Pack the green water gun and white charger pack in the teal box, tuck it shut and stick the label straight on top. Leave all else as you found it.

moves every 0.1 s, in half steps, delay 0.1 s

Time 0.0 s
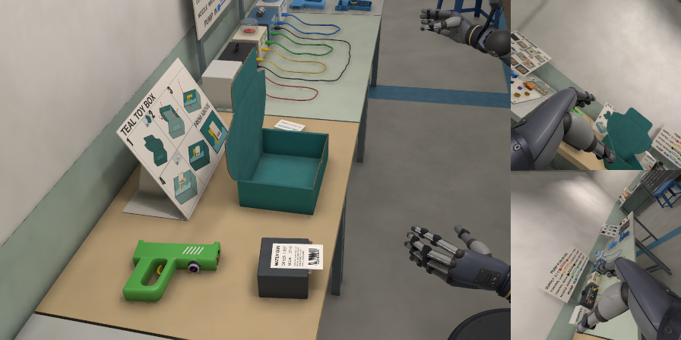C536 R611652633404500526526502596096t515488623i521606624m504606625r487607622l472604602e714691566 L573679443457500591584536540096t515512623i521394624m504394625r487393622l472396602e687684384

hold
R494500497502498498500 L496500499498498500500
R487502492505496497500 L492500499494496499500
R477502482510494492500 L485500495488494498500
R464504471514490488500 L475502492482490497500
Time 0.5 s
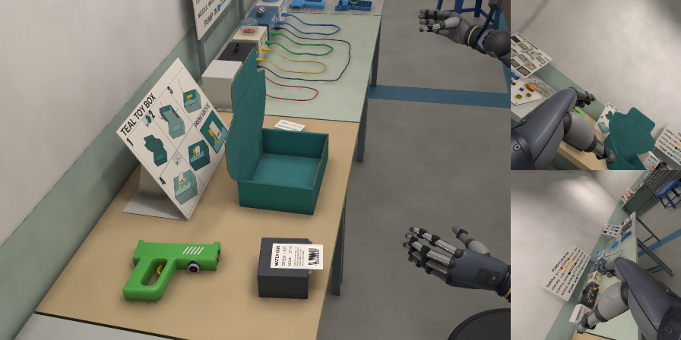C536 R608653631403502524524498597096t515488623i521606624m504606625r487607622l472604602e713691567 L571679443455504589584537540096t515512623i521394624m504394625r487393622l472396602e686684383

R450504461521486485500 L465502490474486497500
R441504455524482482500e487494536 L459502489470482497500
R435506452526480480500e487488549 L458502486468482496500
R435508452526480478500e483488552 L460500487468482496500
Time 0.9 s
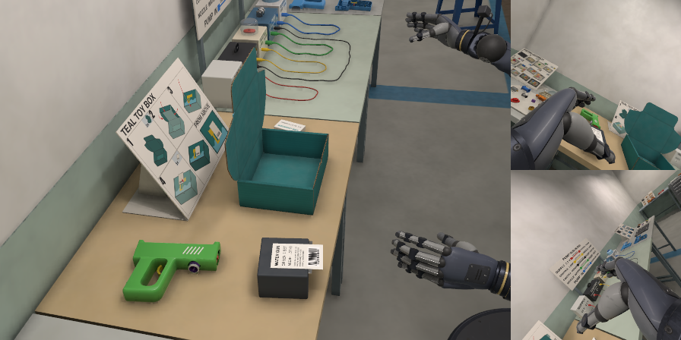C536 R596654622401511513511479597096t515488623i521606624m504606625r487607622l472604602e711690574 L562680440446523581580543542096t515512623i521394624m504394625r487393622l472396602e681685383

R438510450526482480500e479488551 L460498483466480496500
R440510449526482480500e476486553 L461496479467480494500
R442514449526480478500 L462494475468482494500
R444518449526480478500 L464494473468482496500
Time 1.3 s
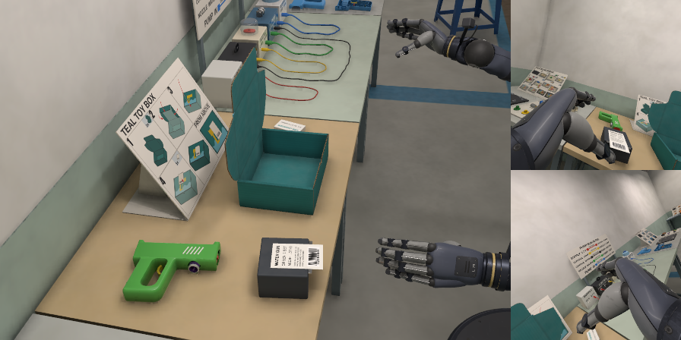C536 R585656612403523504495462592096t515488623i521606624m504606625r487607622l472604602e707689582 L555680436437540567576550541096t515512623i521394624m504394625r487393622l472396602e676686381

R444520449526480480500 L464492471466480496500
R446520450526480480500 L466490472466480496500
R446522450526482478500e459474558 L469488470468482496500
R448524450526482478500e455470559 L469484466468482494500
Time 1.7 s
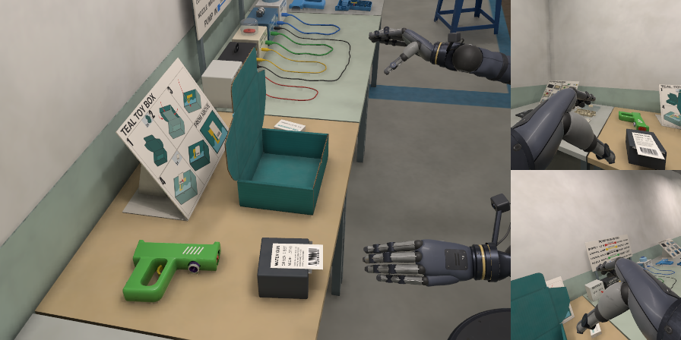C536 R573661601407537497476447582096t515488623i521606624m504606625r487607622l472604602e699685592 L547679429431556546572558539096t515512623i521394624m504394625r487393622l472396602e667684378

R452526451526480480500e454470555 L473484467470482495500
R454528451524480480500e451470550 L477486471474484497500
R455530454524480478500 L481490478480488498500
R457530454526480478500 L486492485484492497500e477488490
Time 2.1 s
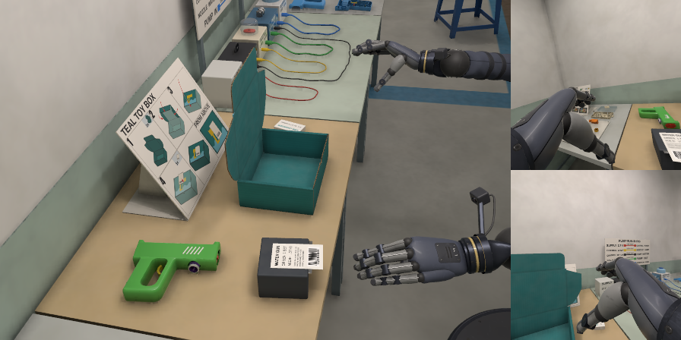C536 R562669589416554492454438564096t515488623i521606624m504606625r487607622l472604602e686678606 L541676421428565523569564535096t515512623i521394624m504394625r487393622l472396602e657681375

R461530457525482482500 L494496491e485490491
R466526462521484483500 L499498496498498500500e494496497
R475520471517488487500
R483512481510492492500
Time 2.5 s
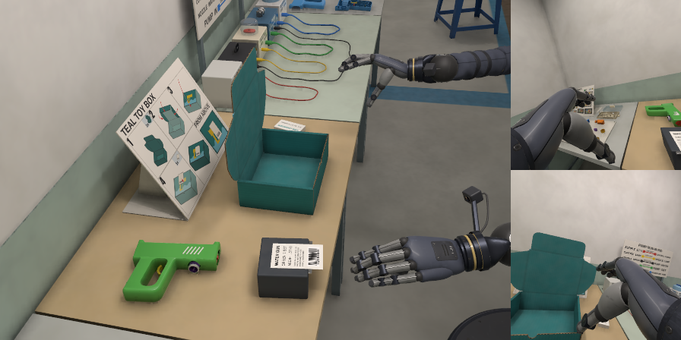C536 R554675581424565493440435547096t515488623i521606624m504606625r487607622l472604602e676674611 L540676420428567519569564534096t515512623i521394624m504394625r487393622l472396602e655680373

R492506490505496495500
R497502495502498498500
hold
hold
